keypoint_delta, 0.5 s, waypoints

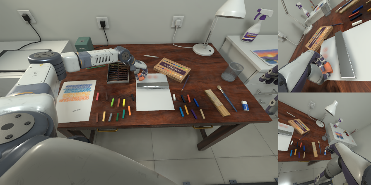R 337 245 196, 0 100 0, 47 0 88, 96, tips 15 -12 123, 21 106 124, 4 106 125, -13 107 122, -28 104 102. L 11 557 580, 1 100 0, -90 1 -43, 19, tips 15 -25 125, 21 -70 126, 5 -49 122, -12 -69 122, -17 -32 72. Base. Camera 1325, 0 78 63, 100 0 0

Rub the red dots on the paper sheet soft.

R500501500 L510502514503499499494500496t500498500i500502500m500498501r500501500l500500500 B500500500
